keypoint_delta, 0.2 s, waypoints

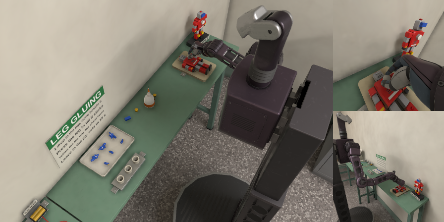R 113 1164 1163, -54 84 3, 4 -1 100, 7, tips 13 26 104, 13 53 105, 5 38 54, -9 34 49, -18 35 44. Base. Camera 1228, 0 81 58, 100 0 0

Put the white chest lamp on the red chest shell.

R499505498499501509499501495t501509498i501491497m500500500r500500500l501500500 B500500500
